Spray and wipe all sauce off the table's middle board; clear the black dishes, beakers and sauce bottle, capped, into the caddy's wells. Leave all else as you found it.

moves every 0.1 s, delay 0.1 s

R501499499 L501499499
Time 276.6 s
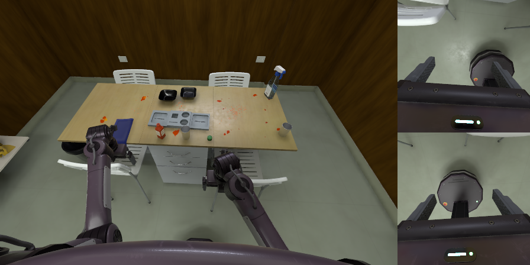C553 R522671306500600500600500495110e560626224 L410676339500600500600500495110e439624253

R507499503502501498500 L502493500503499501500
R518497509504502496500 L505485503506498503500
R531495516507503493500 L508475505510497505500
R541493523510504490500 L509466507514496506500
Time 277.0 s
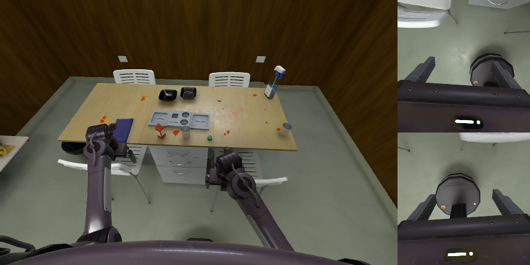C553 R527671309505600504600496493110e564626225 L411672340497600506600503497110e440625251

R546490526512504489500 L510462509516496507500
R547487527513504489500 L509461510517495507500
R546484528513505490500 L508460510517495507500
R545481528514505491500 L507459510517495507500
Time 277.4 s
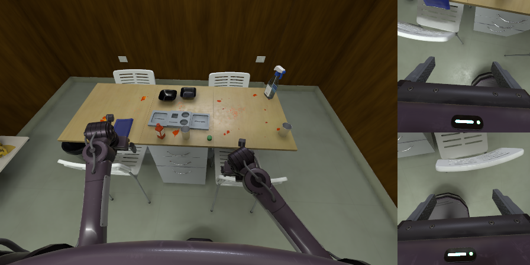C553 R547666321522595521597481484110e579623231 L415655344486594529599513507110e437626242

R544479528514505491500 L507460511517495506500
R543476528515505491500 L506460512517495506500
R541474527515505492500 L506459512517495506500
R539471527515504494500 L505459513518495505500
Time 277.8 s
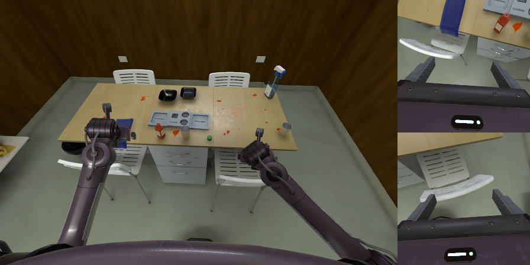C552 R566657333536585538592473472110e595616237 L418638350474582551596520519110e423624237

R537468526516504495500 L503460513518496505500
R536466525517504495500 L502460514518496505500
R534464525517504495500 L501461516518495504500
R532462525516503496500 L500462517518495503500
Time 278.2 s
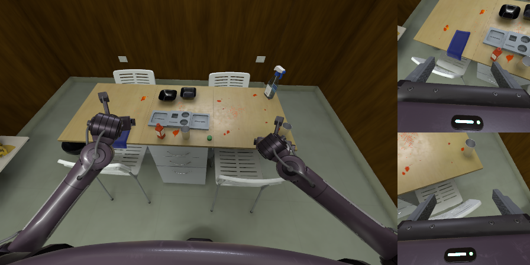C552 R582643345546570555588474460110e609605241 L419620356464563569593520531110e400612242

R530459524516503498500 L496463519518496503500
R528457522517502499500 L493464520518496502500
R526455521518502499500 L489467522518497500500
R524454520517502499500 L484472525517498499500
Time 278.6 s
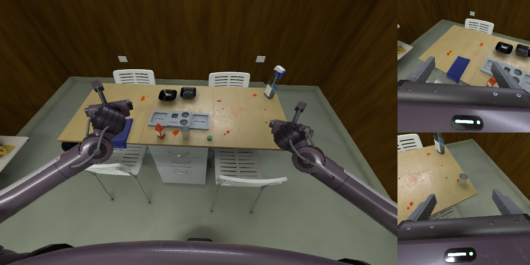C553 R595625355550553568585483451110e617594243 L417604365457541580590512542110e384591254

R522454519517502500500 L483481524514498498500
R519455518516501500500 L484488520511499497500e503504502
R515461514513500500500 L489494513507500498500
R510470509510500501500e503493503 L495498504
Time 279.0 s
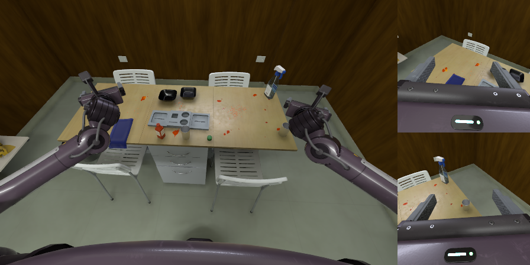C553 R604605364552535578584495446110e622586244 L410597375456527586589501545110e383588257

R506481504507500501500
R503492501
hold
hold
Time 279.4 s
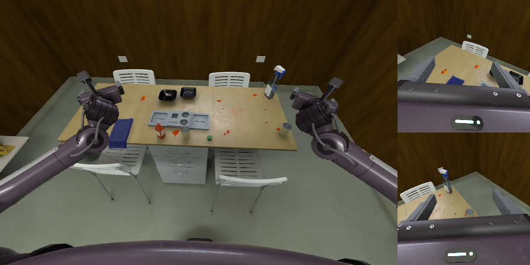C553 R606599367551529581584501446110e623583244 L409597376456526586589500545110e383589257

hold
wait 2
R500498497 L500498497
hold
hold
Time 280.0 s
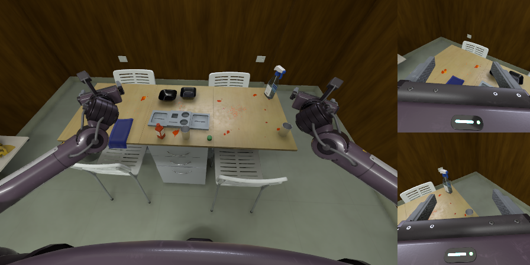C553 R606598366551529581584500446110e623583244 L410596376456526586589500545110e383588257

hold
R499500499
B503503496
B510511487
B519521474
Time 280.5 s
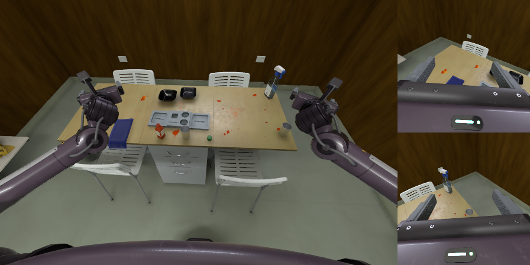C552 R606599366551529581584500446110e623583245 L409596376456526586589500545110e382588257

B528530463
B535537454
B540542448
B542544445
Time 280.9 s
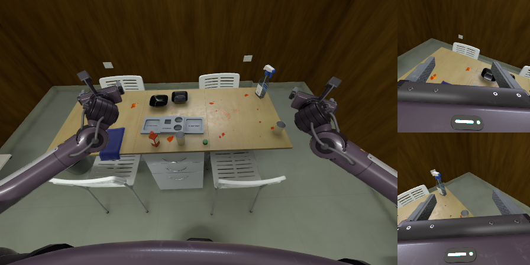C552 R606599367551529581584501446110e622584247 L409596377456526586589500545110e382589258

B541542446
B537538450
B531533457
B524526467
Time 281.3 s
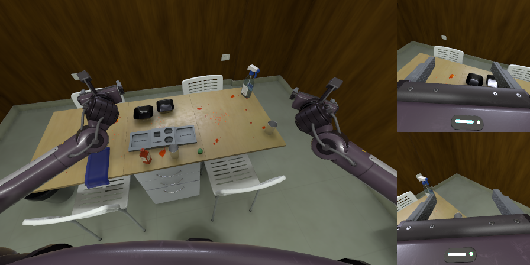C553 R607599366551529581584500446110e624583244 L410597376456526586589500545110e384588256

B515516479
B507507491
B505504497
B511509495
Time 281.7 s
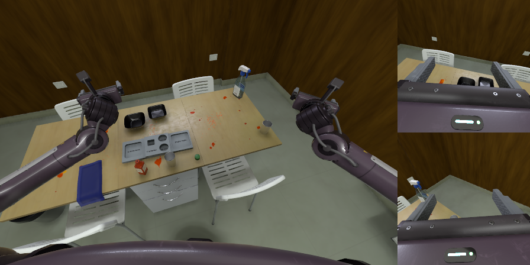C553 R607599365551529581584500446110e625583242 L410597375456526586589500545110e384588255

B521517489
B530524484
B536529481
B541533480
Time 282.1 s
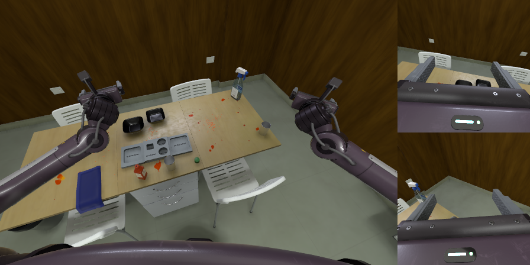C552 R606599368551529581584501446110e621584248 L409596377456525586589500545110e381589260

B545536478
B546536476
B545535476
B543534477
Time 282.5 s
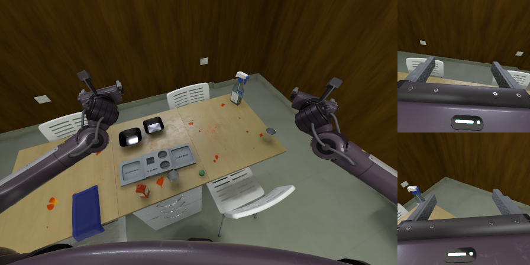C553 R606599366551529581584500446110e624583244 L410597376456526586589500545110e383589257

B539531479
B534527482
B527522486
B519515490
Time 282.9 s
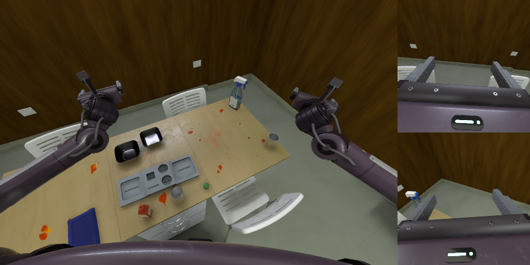C553 R606599366551529581584500446110e624583243 L410597375456526586589500545110e383588256

B511508495
hold
hold
hold
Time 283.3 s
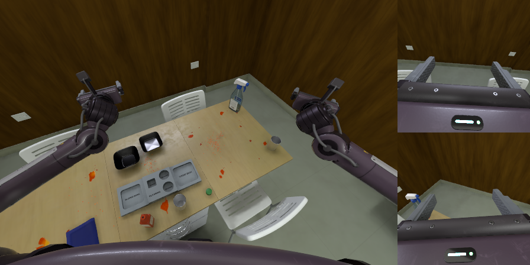C553 R607598365552529581584500446110e624583243 L410597375456526586589500545110e383588256

hold
hold
hold
hold
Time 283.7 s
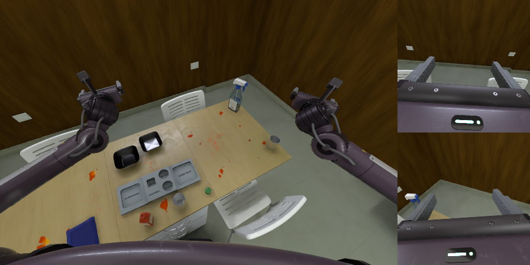C552 R606599366551529581584500446110e623583245 L409596376456526586589500545110e383589257

hold
hold
hold
R500500499 L500500499
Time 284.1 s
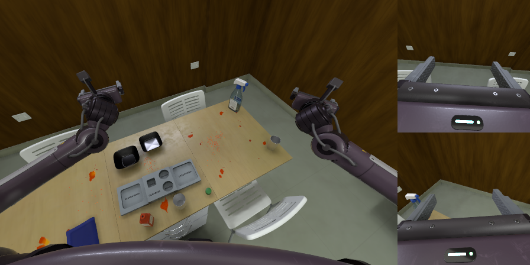C553 R606599366551529581584500446110e623583244 L410596376456526586589500545110e383588257

R500503500e498506502 L500504500e502506502
R499508499e499511502 L500508499e502511502
R499513499e499515502 L500512499e501515501
R500516498e499519502 L500515498e501519501
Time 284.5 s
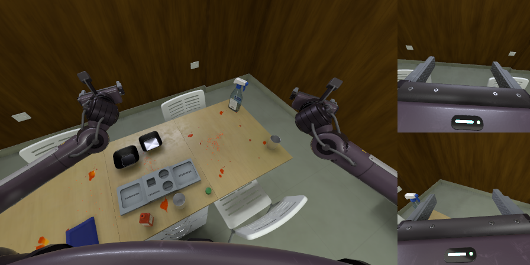C553 R606599366551529581584500446110e623583244 L410597376456526586589500545110e383589257

R501519498e499522501 L500520498e502522501
R500523498e498523502 L500524499e502523502
R500524499e498523503 L500524499e502522502
R500523499e498522503 L499522499e502522501
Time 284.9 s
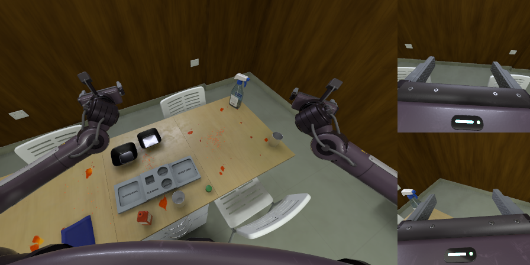C553 R606600366551529581584500446110e623583245 L410598376456526586589500545110e383589257

R500519499e499521502 L499519499e501521501
R500518499e499522502 L500518498e501522501
R500519498e499523502 L500519498e502523502
R500520498e499523502 L500520498e502523502
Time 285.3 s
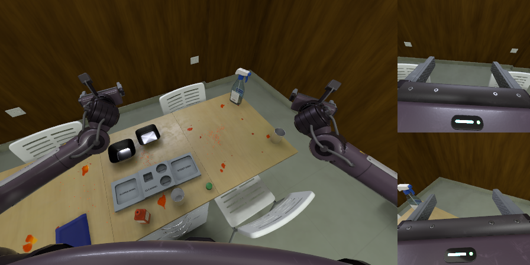C553 R606600366551529581584500446110e623583245 L409598376456526586589500545110e383589257

R500521499e499523502 L500521499e502522502
R500519499e498523502 L500519499e501522502
R499520499e499523502 L500519499e502522501
R499519499e499522502 L500519499e502522501
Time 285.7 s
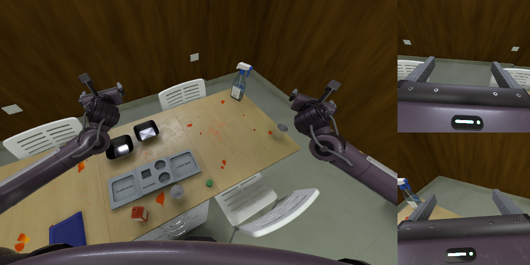C553 R606600366551529581584500446110e623583245 L410598376456526586589500545110e383589257

R500520499e499522502 L500520498e502522501
R500519498e499522501 L500519498e501522501
R500519498e499523501 L500520499e501522501
R500519499e499523502 L500520499e501522502
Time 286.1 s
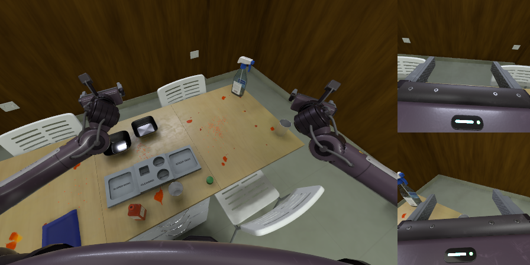C553 R606601366551529581584500446110e623583245 L410598376456526586589500545110e383589257

R500522499e499523502 L500521499e502523501
R500521499e499522502 L500520499e502523501
R500519499e499522501 L500519499e501522501
R500518499e499523501 L500519499e501522501
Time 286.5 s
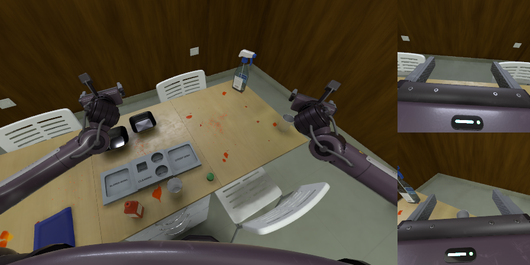C553 R606601366551529581584500446110e623583245 L410598376456526586589500545110e383589257

R500520498e499523501 L500520499e501523501
R500522499e499523502 L500521499e502523501
R500520499e498523502 L500520499e502522501
R500517499e499522501 L500518498e501521501
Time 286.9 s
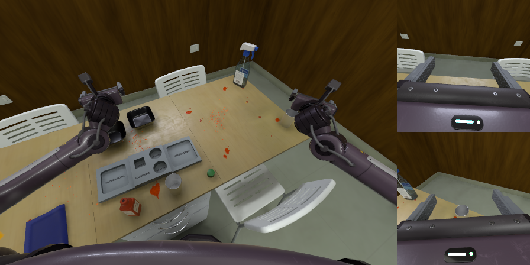C553 R606600366551529581584500446110e623583245 L410598376456526586589500545110e383589257

R499513499e499522501 L500514498e501521501
R500509499e499517501 L500508499e501517501
R500505498e499509501 L500504499
hold
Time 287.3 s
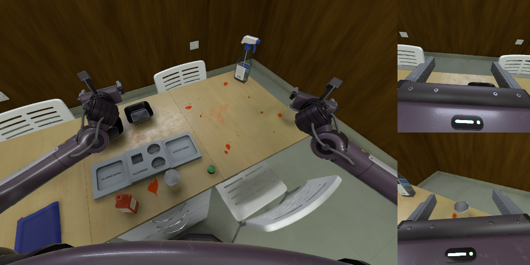C553 R606599367551529581584500446110e623583245 L410596376456526586589500545110e383589257

hold
hold
hold
L507506493498503499500
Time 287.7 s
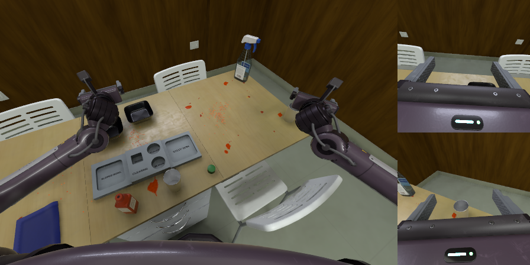C553 R606599366551529581584500446110e623583245 L410596376456526586589500545110e383589257

L514511487497506498500
R500499499 L518512484494510497500
L519511485491513497500
L518511484490515497500
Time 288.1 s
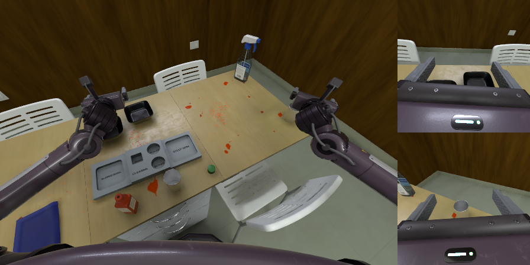C553 R606599366551529581584500446110e623583245 L416601371467533588594500535110e382591251

L517510484490515497496e524535476
L516510484489515498500e529534487
L516510485489516499494e529530499
L517510484489516499500e524521509
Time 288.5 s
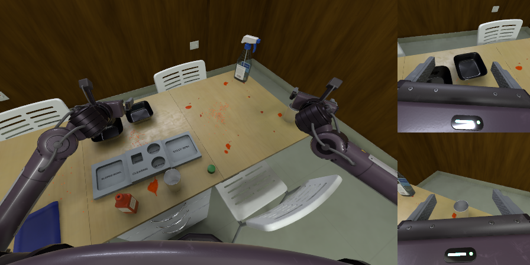C553 R606599367551529581584500446110e623583245 L423605365489548587599500513110e391604241

L517510483488516500500e515511517
L517510483488516501497e505501521
L517510483488516501494e490488520
L516510483488516502500e476475517
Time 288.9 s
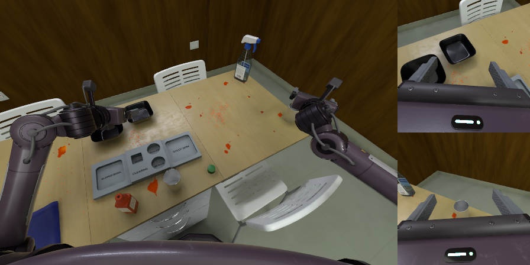C553 R606599367551529581584500446110e623583245 L431610358509561578599500489098e398610245

L515510482489516503497e470468514
L515510481489516503500e472466513
L515510481489516503497e478466514
L515510483489516504500e482468515
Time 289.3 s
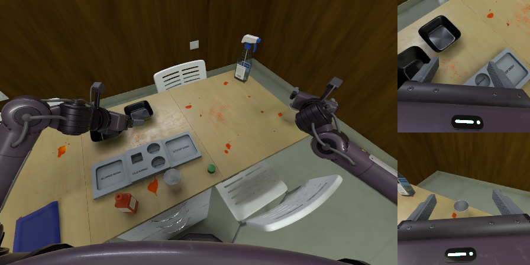C553 R606598367551529581584500446110e623584245 L438614350523574563594500465092e387597251

L514510483490516505497e487471517
L514510483490515505500e492476518
L514511482491515506500e497481519
L513511483491516506500e501486520
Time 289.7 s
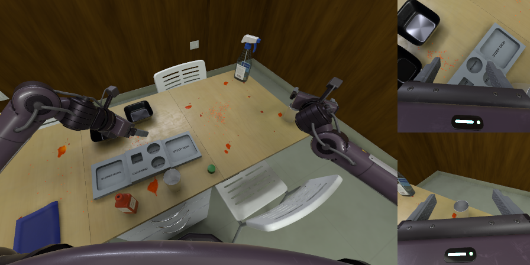C553 R606599367551529581584500446110e623583245 L444619343530584545583500445089e381585257

L512513483491516507500e503487521
L512513484492516507500e503484522
L512514486493516507497e503481522
L510516487493515508500e505480524
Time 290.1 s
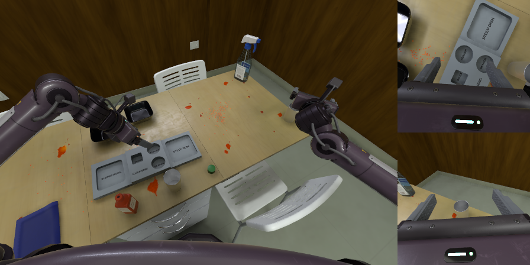C553 R606599367551529581584500446110e623583245 L450625336529592526567500426089e381577265

L509517488493515509500e508482525
L508519490494515509497e511486525
L507520492495514509500e513489524
L505521494496511507500e511494518
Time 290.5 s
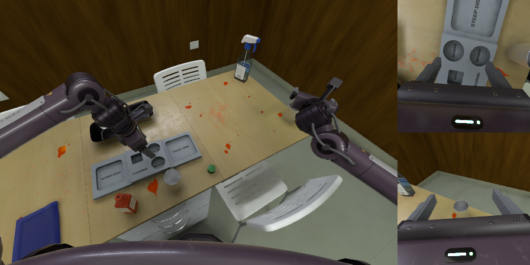C553 R606599366551529581584500446110e623583245 L454633332521597512549500413086e384570275

L503520497498506504500e508496512
L501513498499503502500
hold
hold
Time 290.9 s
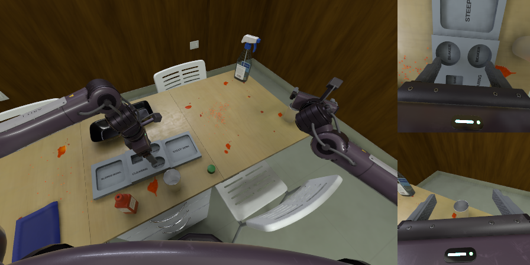C553 R606599366551529581584500446110e623583245 L455640331516599507541500409086e387567281

hold
L502506501e502499503
L505512502501499499500e504498505
L505516502e505498506
L503517501e504496506
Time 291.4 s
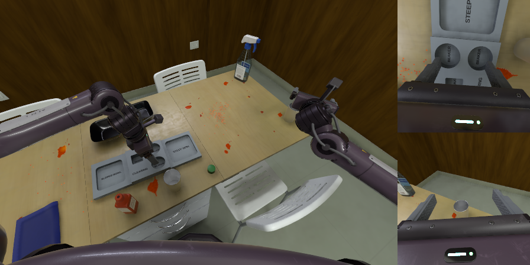C553 R606599366551529581584500446110e623583245 L456643331516598507541500409086e388567282

L502515500500500500500
L502511499
L501506499
hold
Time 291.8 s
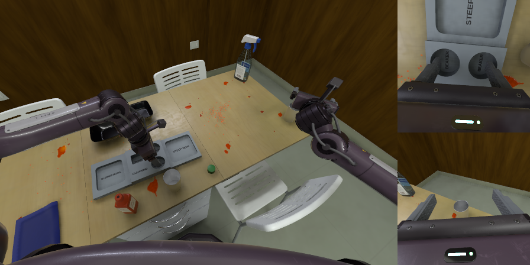C553 R606599366551529581584500446110e623583245 L457649332516598507542500409086e389567283

L500500499
hold
L499499500
L497499504
L494499508500499500500
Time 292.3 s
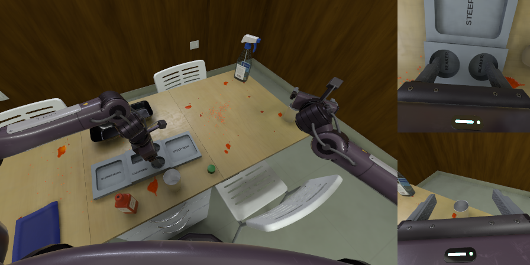C553 R606599366551529581584500446110e623583245 L457650332516598507542500409086e389567283

L493499510
L493499510
L493500510500499500500
L493499511
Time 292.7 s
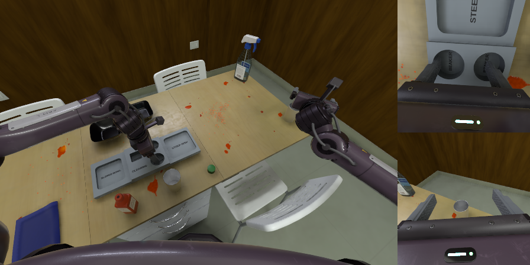C553 R606599366551529581584500446110e623583245 L454650337516598507543500410086e389567284

L493500509
L494500509
L496500505
hold
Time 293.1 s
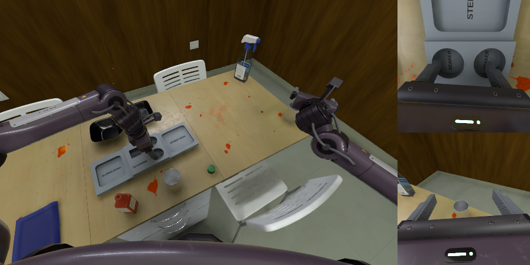C553 R606599366551529581584500446110e623583245 L452650341516598507543500410086e390566285

hold
hold
hold
hold
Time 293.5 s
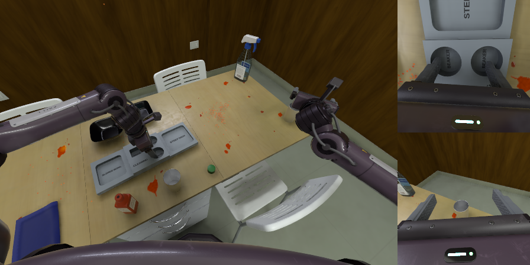C553 R606599366551529581584500446110e623583245 L452650341516598507543500410086e390566285

hold
hold
hold
hold
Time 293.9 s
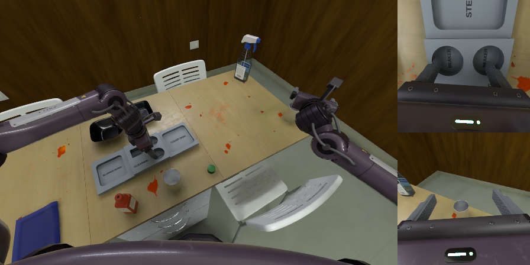C553 R606599366551529581584500446110e623583245 L452650341516598507543500410086e390566285

hold
hold
hold
hold
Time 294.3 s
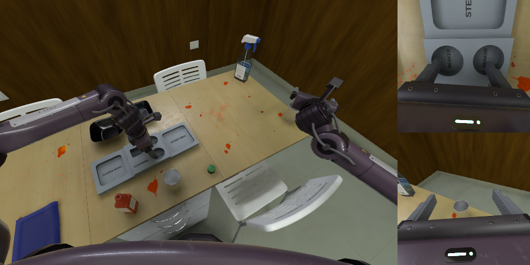C553 R606599366551529581584500446110e623583244 L452650341516598507543500410086e390566285

hold
hold
hold
hold
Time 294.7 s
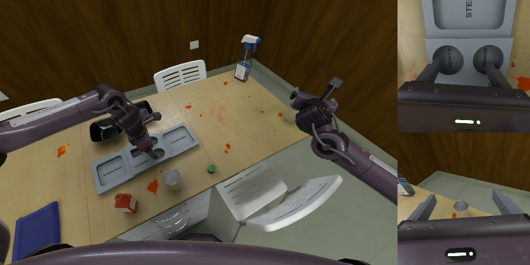C553 R606599366551529581584500446110e623583245 L452650341516598507543500410086e390566285

hold
hold
hold
hold
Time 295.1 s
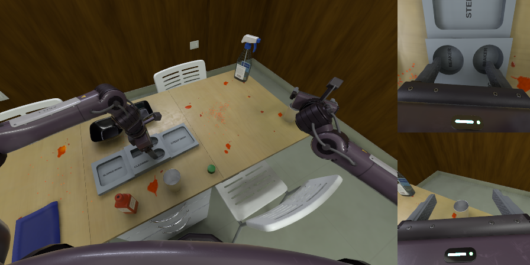C553 R606599366551529581584500446110e623583245 L452650341516598507543500410086e390566285

hold
hold
hold
hold
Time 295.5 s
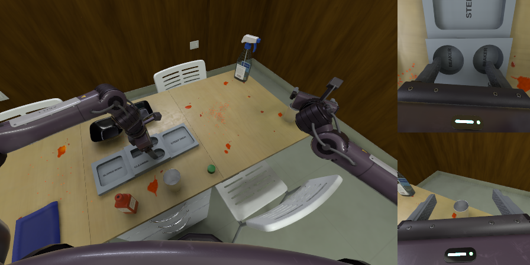C553 R606599366551529581584500446110e623583245 L452650341516598507543500410086e390566285

hold
hold
hold
hold
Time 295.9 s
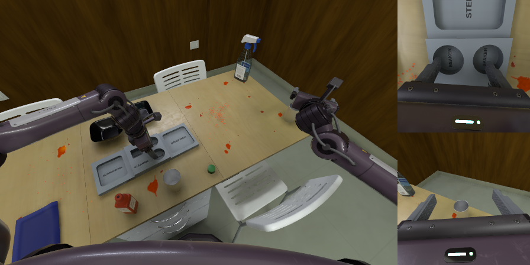C553 R606599366551529581584500446110e623583245 L452650341516598507543500410086e390566285

hold
hold
hold
hold
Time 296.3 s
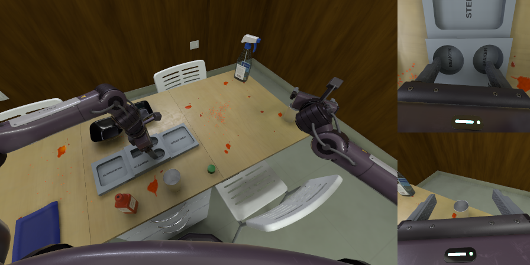C553 R606599366551529581584500446110e623583245 L452650341516598507543500410086e390566285

hold
hold
hold
hold
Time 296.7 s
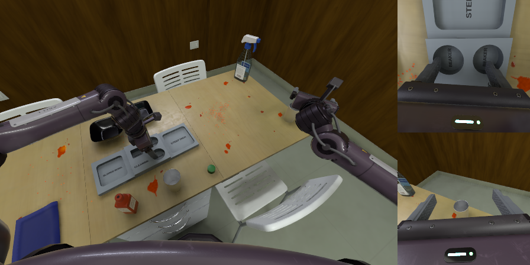C553 R606599366551529581584500446110e623583245 L452650341516598507543500410086e390566285

hold
hold
hold
L498489499
